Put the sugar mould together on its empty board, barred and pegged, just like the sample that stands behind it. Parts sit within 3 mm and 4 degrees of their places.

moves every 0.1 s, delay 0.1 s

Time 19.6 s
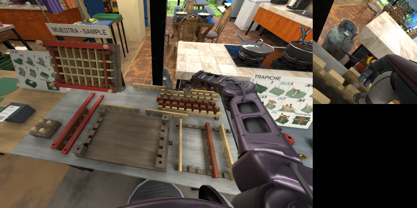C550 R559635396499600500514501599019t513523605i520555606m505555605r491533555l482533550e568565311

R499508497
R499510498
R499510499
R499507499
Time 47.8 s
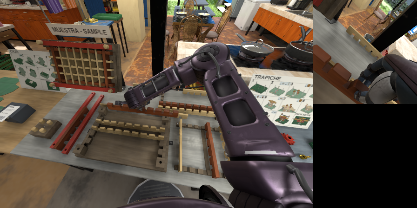C550 R478618341499600500515500599012t513527605i521551606m505551605r492535547l482535543e537540317

R463510481500500501500e465514496
R474517487e478523498
R487521493e492532501
R495518496e498525501
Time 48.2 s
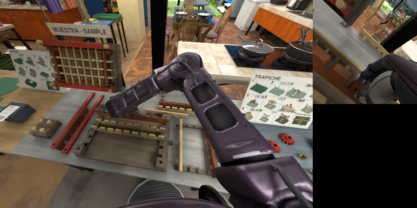C550 R464623335498600500515500599012t513527605i521551606m505551605r492536547l482535543e522545315

R499510498e500514501
Re501505500
hold
hold
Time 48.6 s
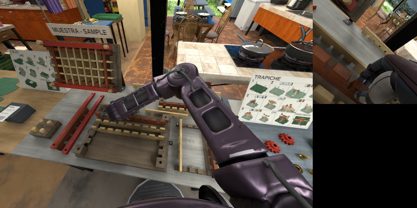C550 R464627334498600500515500599012t513527605i521551606m505551605r492536547l482535543e522553316

hold
hold
R501499499
hold
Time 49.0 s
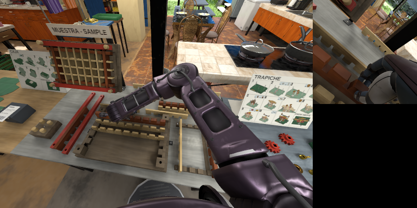C550 R464627334498600500515500599012t513527605i521551606m505551605r492536547l482535543e522553316

hold
hold
R500500505500501499500
R500500510e501505500
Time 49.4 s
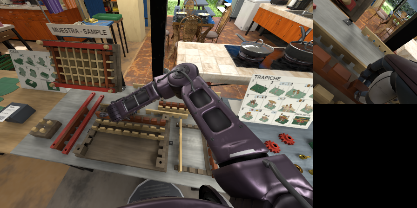C550 R464628335499600500515500599012t513527605i521551606m505551605r492536547l482535543e522553316

R500502510500501499500e500506500
R501503507e500505500
R501505502501500501500e500502500
R502507499501500502500e500500500
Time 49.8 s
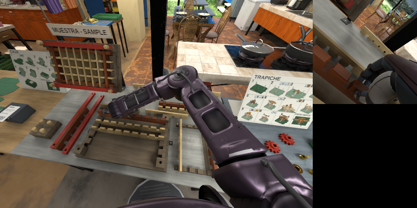C550 R464629339499600500516500599012t513527605i521551606m505551605r492536547l482535543e522555315

R502507498
R502506498
R501507498
R500507499500500499500e501512500
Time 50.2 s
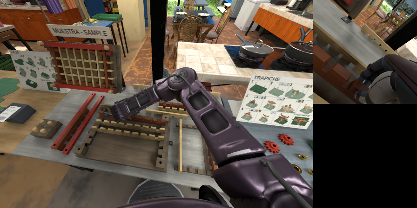C550 R465633338498600501516500599012t513526605i521551606m505551605r492536547l482535543e522557316

R499506499500500497500e498513499
R499506499500500497500e496512498
Re499506499
hold
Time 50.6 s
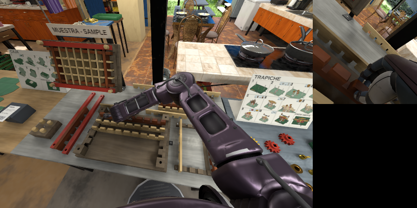C550 R465635338501600500516500599012t513526605i521551606m505551605r492536547l482535543e522561315

hold
hold
R499501499t501508498i498495498m500496498
Rt500503500i499498500m500499500e502505500
R500502499t500499500i500501500m500501500
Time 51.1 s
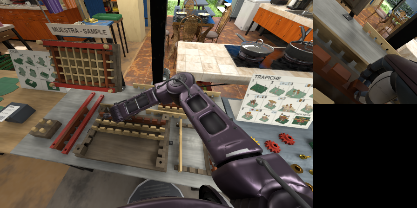C550 R465635338501600501516499599012t513526605i520550605m505551605r492536547l482535543e522561315

Rt500497500i501503500m500503500
Rt500495500i501505500m500505500
R499498499t500494500i500508500m500507500r500500503l500499501
R499488499t500497500i499505500m500505500r500499503l500498505
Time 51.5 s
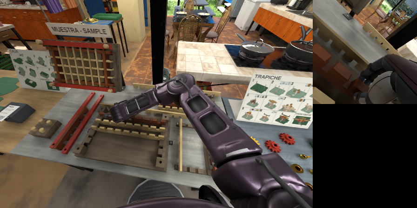C550 R465635338501600500516499599018t513523605i521553606m505554605r492536547l482535543e522561315

R499479499r500498506l500499504e499482501
R500475499r500499504e499474502
R500476499l500500501e500477502
R500484499r500500503l501499503e501486500
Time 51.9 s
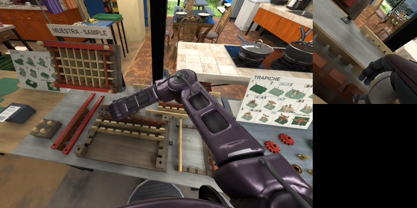C550 R465627338501600501516499599026t513520605i520558606m505559605r492534553l482533547e523553316

Rr500500502l501499502e499494500
hold
Rr500500501l500500501
hold
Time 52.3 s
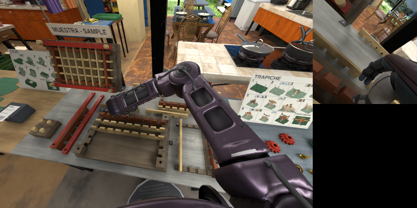C550 R465624338501600500516499599026t513520605i520558606m505559605r492534555l482532549e523552316

B496501500
B484504500
R499499497 B469508500
B457511500
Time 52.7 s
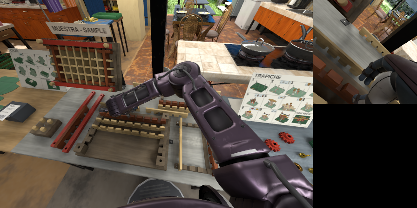C550 R465625337501600500516500599026t513520605i520558606m505559605r492534556l482532550e523552315

B450512500
B451512500
B459510500
B473507499
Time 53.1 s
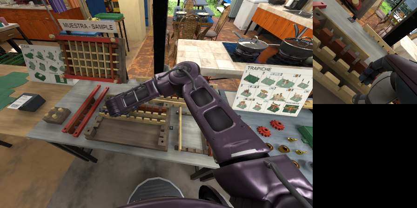C550 R465624339501600501516499599026t513520605i520558606m505559605r492534556l482532550e523552319

hold
R501502504499500500500
hold
hold
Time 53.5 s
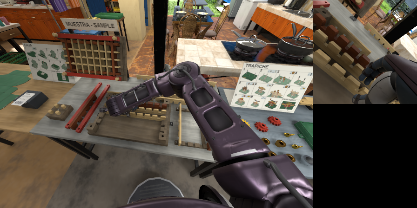C550 R465624338501600500516500599026t513520605i520558606m505559605r492534556l482532550e523552316

R499498497
hold
hold
hold
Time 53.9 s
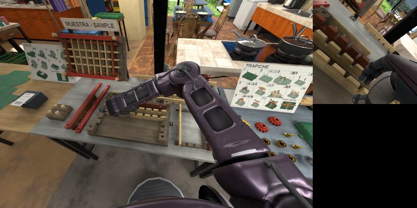C550 R465624338501600500516500599026t513520605i520558606m505559605r492534556l482532550e523552316

hold
hold
R501499500
R511500506e506490501
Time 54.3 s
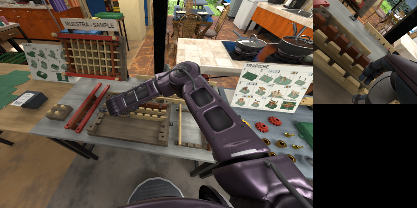C550 R465624338501600500516500599026t513520605i520558606m505559605r492534556l482532550e523552316

R523500513e517487503
R535500520e528488504
R543500525e538491504
R547500528
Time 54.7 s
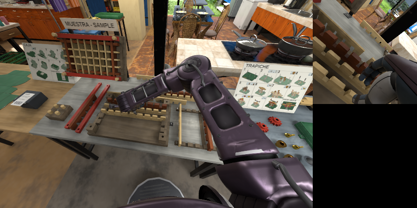C550 R475624345501600500516500599026t513520605i520558606m505559605r492534556l482532550e529548317

R547500528
R547501527
R546500527
R546499527500499500500
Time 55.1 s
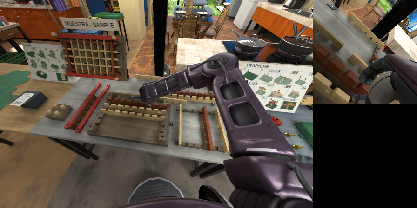C550 R498624358501600500516500599026t513520605i520558606m505559605r492534556l482532550e550547317

R546500527
R546500528
R546500527
R546500528
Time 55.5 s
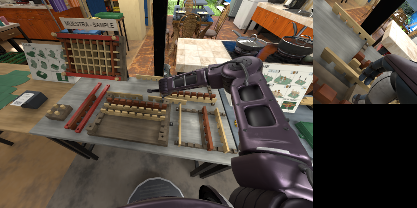C550 R517625370501600500515500599026t513520605i520558606m505559605r492534556l482532550e563548314

R546500528
R546500528e521512492
R547500528e518512493
R546500527501500501500e511510496
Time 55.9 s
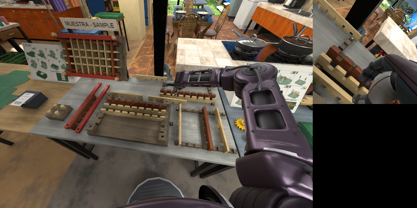C550 R534625381500600499515501599026t513520605i520558606m505559605r492534556l482532550e570551312

R545500527
R543504525
R537510522
R524517515
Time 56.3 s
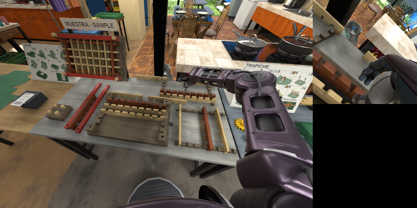C550 R554628393499600500515500599026t513520605i520558606m505559605r492534556l482532550e572558311

R511522507
R502515501
hold
hold
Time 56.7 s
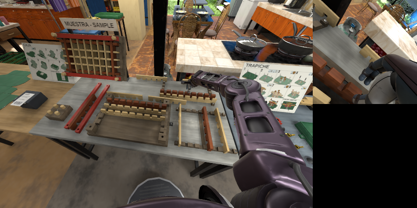C550 R558634395500600500515500599026t513520605i520558606m505559605r492534556l482532550e569564311

hold
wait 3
R498499499
hold
hold
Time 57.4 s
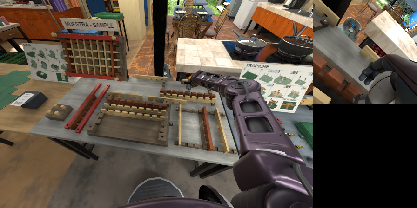C550 R557634395500600500515500599026t513520605i520558606m505559605r492534556l482532550e569564311

hold
R499507498
R499514498500499499500
R499515499
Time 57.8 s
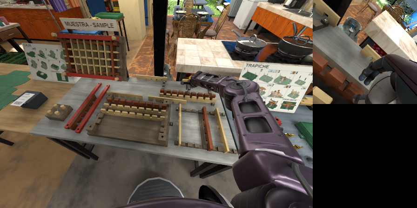C550 R557636395500600500515500599026t513520605i520558606m505559605r492534556l482532550e568564311

R499510499
R499505499
hold
hold
